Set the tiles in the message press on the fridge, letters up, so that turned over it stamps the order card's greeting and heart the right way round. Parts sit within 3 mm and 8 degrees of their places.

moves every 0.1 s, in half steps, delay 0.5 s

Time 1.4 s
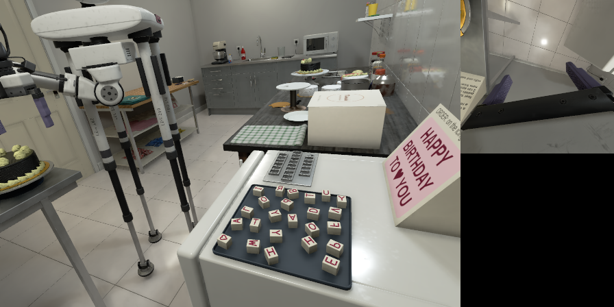C525 R362537399500600499600500510110e300498460

hold
B502500503
B509500512
B518501525
B528502537
B536502548
B543503558
B549504566
B553504572
B556505576
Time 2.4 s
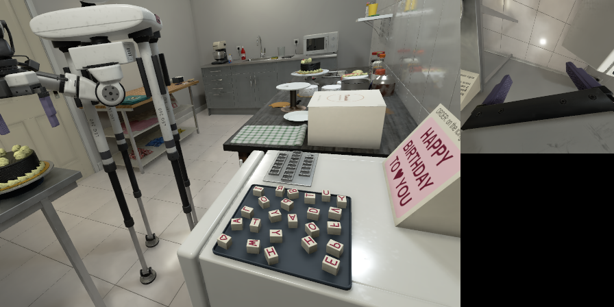C525 R371537394500600499599500514110e303498454

B557505578
B557505578
B555505575
B552505571
B547504564
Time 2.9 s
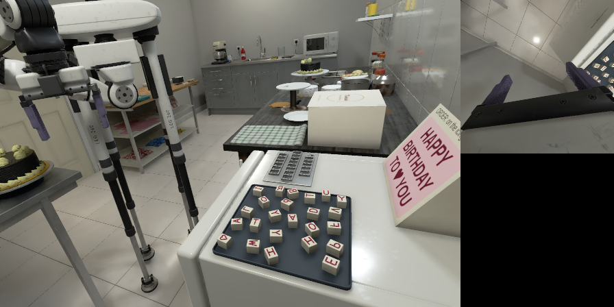C525 R414537376500600499593500536110e333498422

B541503556
B534502546
B526501535
B516501523
B507500511
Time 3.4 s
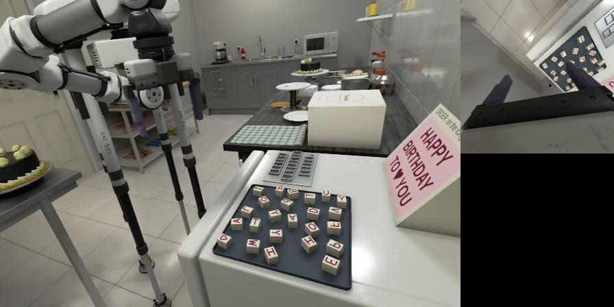C525 R469537368500600499580500560110e380498390

hold
hold
hold
hold
hold
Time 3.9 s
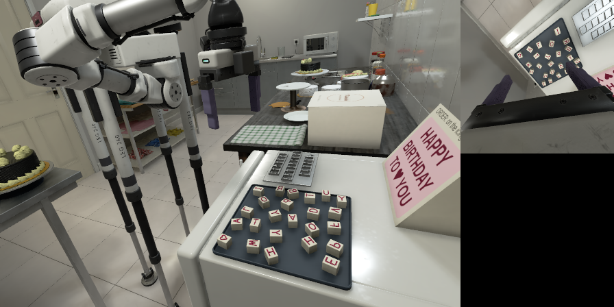C525 R497538370500600499571500570110e409498378

hold
R506500494500512500460
R516502486500528500460
R530508474500552500460
R540514464500574500500
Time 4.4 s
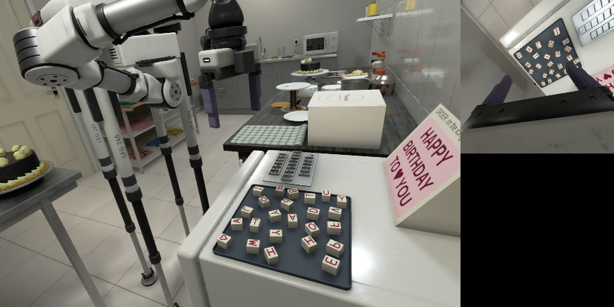C525 R497537370501600499571500570110e410498378

R550528454500590500460e548508482
R554542450500600500460e554518478
R556560448500604500461
R556570448498606500500e556532478
R558584448498606500500e556550474
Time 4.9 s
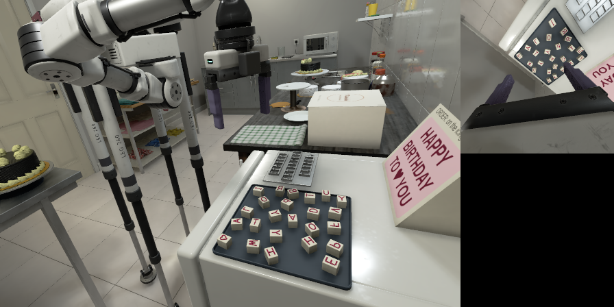C525 R501538366500600499587500549094e413496378

R558598448498604500500
R552604452498596500500
R546600458498584500500
R534582468498564498500
R524562476498546498500
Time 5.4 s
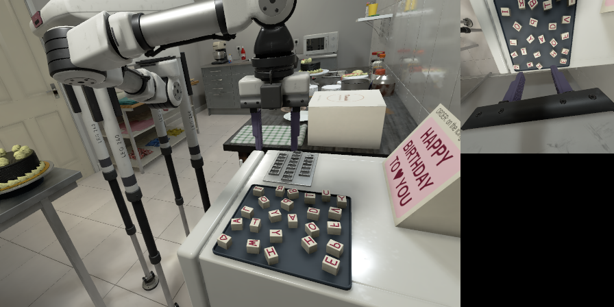C525 R515552353500600500592500461046e427500373

R514538486500528498500
R508520494500514500500
hold
hold
R500500500
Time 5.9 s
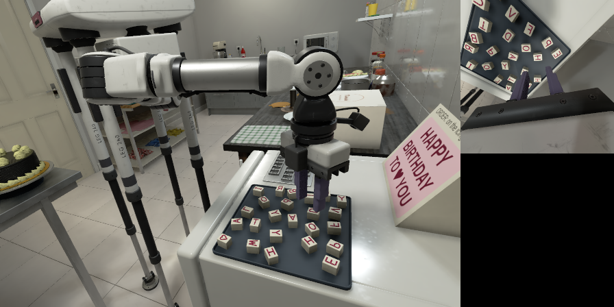C525 R527577342500600500539500408034e442512368

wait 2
R498526502
R494550504500502500500
R490568506
R490568504
R492550504
